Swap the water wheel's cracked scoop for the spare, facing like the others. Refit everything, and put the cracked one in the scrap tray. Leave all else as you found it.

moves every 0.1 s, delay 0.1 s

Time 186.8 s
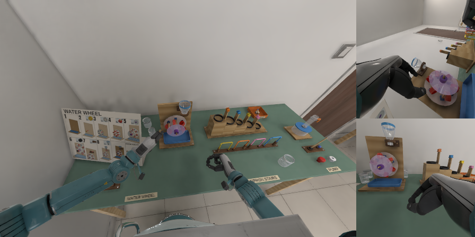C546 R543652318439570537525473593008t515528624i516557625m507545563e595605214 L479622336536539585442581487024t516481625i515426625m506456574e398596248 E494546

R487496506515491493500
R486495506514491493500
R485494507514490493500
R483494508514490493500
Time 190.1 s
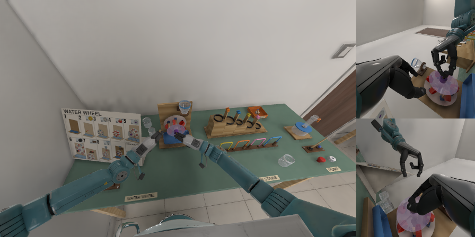C546 R502636345435543563441419494008t515528624i516557625m507545563e581610261 L479622336536539585442581487024t516481625i515426625m506456574e398596248 E494546

R500500504
R500500503
R500500503
R499500504
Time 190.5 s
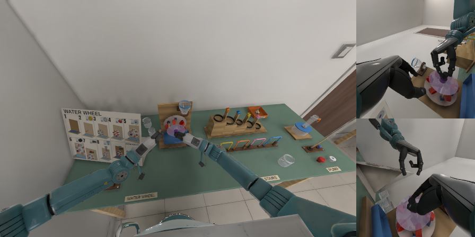C546 R502636346435543562442419495008t515528624i516557625m507545563e580609263 L479622336536539585442581487024t516481625i515426625m506456574e398596248 E494546

R499500505
R499501505
R500501504
hold
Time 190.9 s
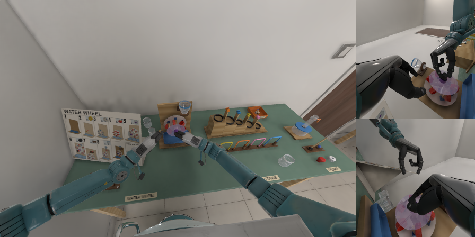C546 R501636348434543562442419494008t516529624i516558626m507545563e579609264 L479622336536539585442581487024t516481625i515426625m506456574e398596248 E494546

hold
hold
hold
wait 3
Lt503498500i500497500m500500501
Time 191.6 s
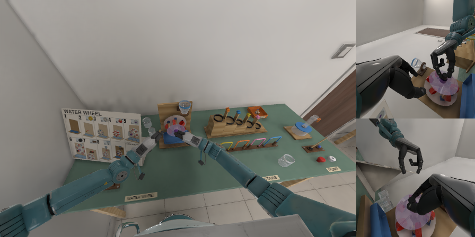C546 R501636348434543562442419494008t516529624i516558626m507545563e579609265 L479622336536539585442581487024t516481625i515426625m506456574e398596248 E494546

Lt526485498i500484500m500500513
Lt547465487i503457492m498477542
Lt547446470i508444480m497427546
Lt522438457i509455476m499397513
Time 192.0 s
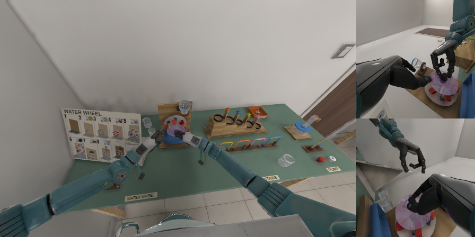C546 R501636348434543562442419494008t516529624i516558626m507545563e579609265 L479622337536539585442581487023t554458619i517395622m505446607e398596248 E494546

Lt494448461i508476483
Lt486469476i504491491m501464481
Lt489487491i502494494m500490491
Lt493497500m500494494
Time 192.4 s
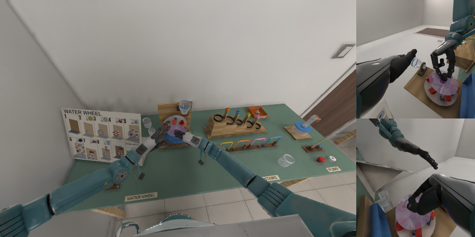C546 R501636348434543562442419494008t516529624i516558626m507545563e579609265 L479622336536539585442581487027t561398574i526360601m504352607e398596248 E494546

Rt500507499i501492498 Lt496499501
R500501503t500501500i500499500 Lm500497497
Rt500499500i500501500
Rt500498500i500501500
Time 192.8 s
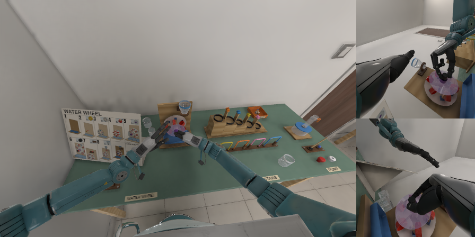C546 R501636349435543562442419495009t516528624i516559626m507545563e579609265 L479622336536539585442581487030t556396575i526356597m504347602e398596248 E494546

Rt500498500i500501500
Rt500497500i500502500
Rt500493500i500512499m500500502
Rt499488500i499517499m500499506
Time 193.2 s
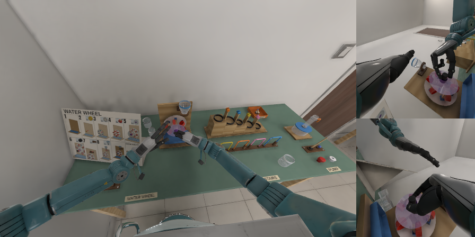C546 R501636349435543562441419495013t516525624i516561626m507545563e579609265 L479622336536539585442581487030t556396574i526356597m504347602e398596248 E494546

R502498497t499484500i499519499m500499504
R507494492m499499507e509502489
R515491488499501500500t500495500i500506500 L502501500500500502500
R522489487498502500500m500500505 L504502501501501505500
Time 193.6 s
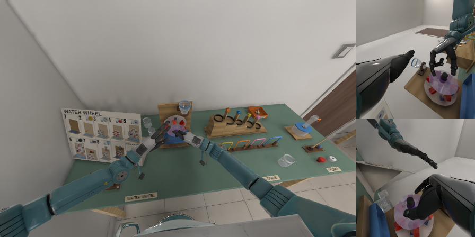C546 R504635347435543562441419495038t515510624i515582625m506544571e581609263 L480622336535540585442580487030t556396574i526356597m504347602e398596248 E494546

R531488490496504499500t500501500 L507504503501502509500
R541487496492507499500 L510506505501502514500
R548487500489509499500 L512507505501503517500
R551487503489510500500 L512508504501504518500
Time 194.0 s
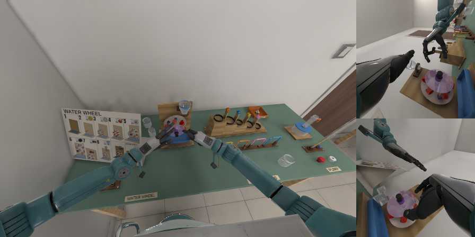C546 R519630343441550563440420507038t515510624i515583625m507544574e595607255 L483624338531544585429570489030t556396574i526356597m504347602e399596249 E494546

R551487505489510501500 L512509505501504519500
R551488505490510502500 L512509506501505519500
R552488505491510504500 L511509505501505518500
R552488505491510504500 L510508505501505518500e518510501
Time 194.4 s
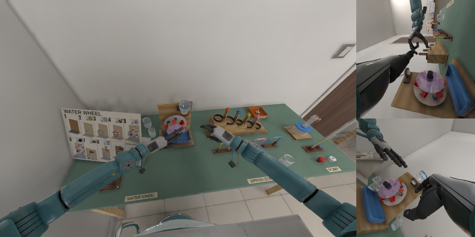C546 R542624345449559562444422529038t515510624i515583625m507544574e610598250 L488628340523550584412547496030t556396574i526356597m504347602e405600250 E494546

R551488505491510504500 L510509505500506518500
R552489506491511503500 L509508507500506518500
R549490505491511502500 L508508506500507518500
R544491504492511502500 L507508505499508517500
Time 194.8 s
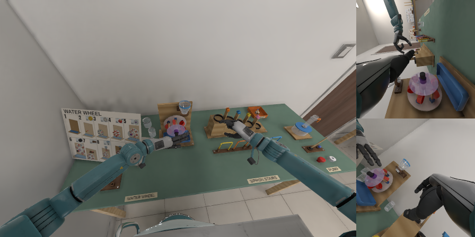C546 R565620348456566561454425548038t515510624i515583625m507544574e621589244 L492632343516554582403522505030t556396574i526356597m504347602e412603252 E494546

R536493503494509501500 L506508506499509517500
R526495503496507500500 L506508506500509516500
R515497502497504500500 L506508506501510516500e504486525
R506499501 L506507506501511516500
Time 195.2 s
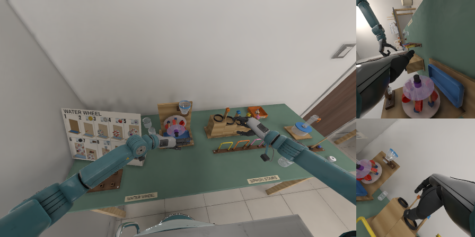C546 R579617349462570560462429559038t515510624i515583625m507544574e627581242 L494636345513558580402497518030t556396574i526356597m504347602e414599261 E494546

L506507506501511515500
L506508505502512515500
L506508505503512515500
L507507506504512514500
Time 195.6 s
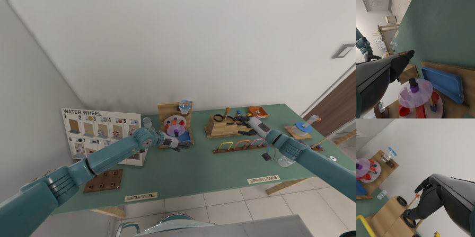C546 R580617349462571560462429560038t515510624i515583625m507544574e628580242 L497639348513558580410473534030t556396574i526356597m504347602e417593271 E494546

L507507506504513513500
L507507506504513513500
L507507507504513513500
L506508507505513513500
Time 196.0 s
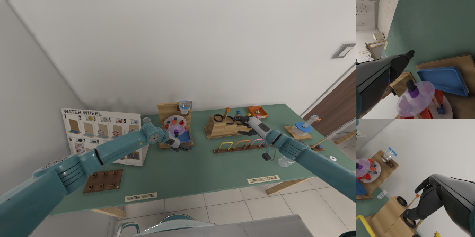C546 R580617349462571560462429560038t515510624i515583625m507544574e628580242 L500643350517556581425454548030t556396574i526356597m504347602e423589278 E494546

L506507508505513512500
L506507510504512512500
L504505513504510510500
L502504514503507507500
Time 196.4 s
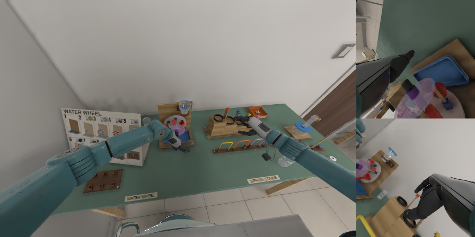C546 R580617349462571560462429560038t515510624i515583625m507544574e628580242 L503646354522554581445438556030t556396574i526356597m504347602e430585283 E494546

L500502515501504504500
L499501514
L499500512
L499500510
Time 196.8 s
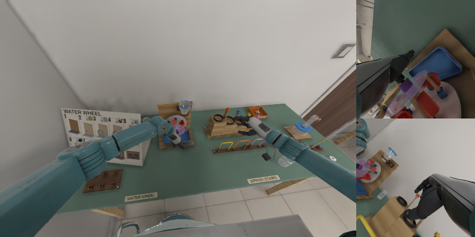C546 R580617349462571560462429560038t515510624i515583625m507544574e628580242 L503647361524554581452434558030t556396574i526356597m504347602e437582286 E494546

L499500509
L498499509
L497498509
L496497511
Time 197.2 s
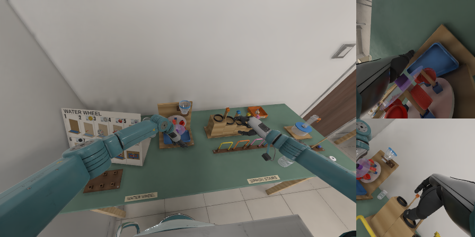C546 R580617349462571560462429560038t515510624i515583625m507544574e628580242 L503647364524554581452434558030t556396574i526356597m504347602e440581288 E494546

L496497512
L496497512
hold
L496498511499500500500
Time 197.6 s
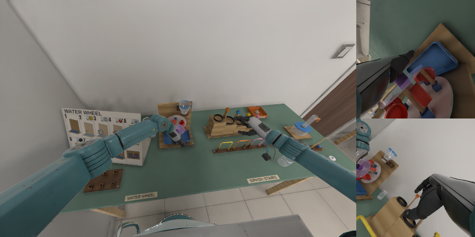C546 R580616349462571560462429560038t515510624i515583625m507544574e628580242 L503646365524553582452434557030t556396574i526356597m504347602e440581288 E494546

hold
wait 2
R500502504
hold
R500502503
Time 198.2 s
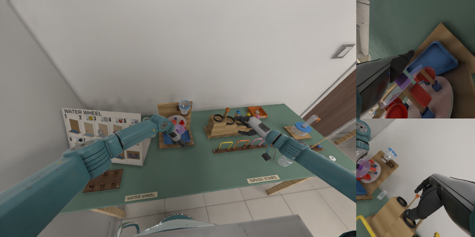C546 R580617350462571560462429560038t515510624i515583625m507544574e627580243 L503646365524552582452433557030t556396574i526356597m504347602e440581288 E494546

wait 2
L496498510
L497498502
L498498492
L500498479497500499500
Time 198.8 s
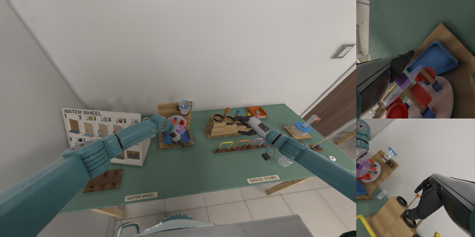C546 R580617350462571560462429560038t515510624i515583625m507544574e627580242 L502646364524552582451433556030t556396574i526356597m504347602e439581287 E494546

L501498469496498497500
L500495471494495494500e476503493
L497492478492492491500
L495492484492490487500
